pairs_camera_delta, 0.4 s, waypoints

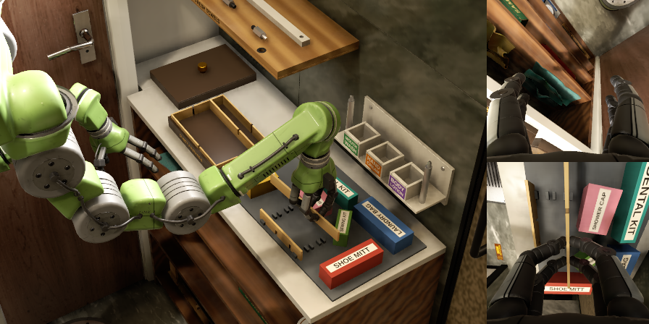R 151 103 1762, 3 72 69, 79 -44 42, 0, tips 18 -7 146, 18 8 146, -18 8 146, -18 -7 146. L -287 6 2040, 33 55 77, -93 5 36, 126, tips 18 74 147, 18 -74 147, -18 -74 147, -18 74 147. Base. Camera 2152, -1 -74 -68

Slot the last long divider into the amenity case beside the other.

R: position x=-29 y=-49 z=+28 rotation rx=+5.2 ry=-13.6 rz=-26.0 thumb thumb_x=+0 thumb_y=+17 thumb_z=-9 index index_x=+0 index_y=-25 index_z=-14 middle middle_x=+0 middle_y=-25 middle_z=-14 ring ring_x=+0 ring_y=+24 ring_z=-14 | L: position x=+0 y=+0 z=+0 | base forward=+0 left=+0 turn_left=+0.0
